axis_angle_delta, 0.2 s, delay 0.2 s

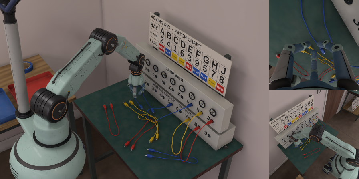R 563 196 818, 0 0 -100, 25 -97 0, 23, tips 0 -20 146, 17 9 146, -17 10 146. Base. Camera -317 -1074 2090, 44 64 -63, 82 -57 0

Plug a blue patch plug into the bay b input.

position: -0.3 0.0 1.0; rotation: 0.79 -0.24 -0.56 3.1; gripper: 2.5; thumb: 0.0 0.0 0.0; index: 0.1 0.0 0.0; middle: -0.1 0.0 0.0
base: 0.0 0.0 0.0
